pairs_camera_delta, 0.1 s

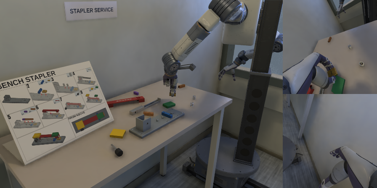R 710 -123 1961, 0 93 38, -98 -7 16, 96, tips 15 -12 123, 21 106 124, 4 106 125, -13 107 122, -28 104 102. L 167 -8 1267, 0 92 38, -15 38 -91, 21, tips 15 -26 124, 23 -62 126, 7 -62 125, -10 -43 56, -22 -42 51. Base. Camera 1339, 0 -93 -38

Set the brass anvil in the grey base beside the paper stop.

R: position x=+0 y=+0 z=+0 | L: position x=-6 y=+13 z=-42 rotation rx=+0.0 ry=-14.3 rz=-5.9 grip=-15 thumb thumb_x=+2 thumb_y=-17 thumb_z=-5 index index_x=-1 index_y=+9 index_z=-2 middle middle_x=-1 middle_y=+8 middle_z=-4 ring ring_x=+0 ring_y=-1 ring_z=+0 little little_x=+0 little_y=+0 little_z=+0
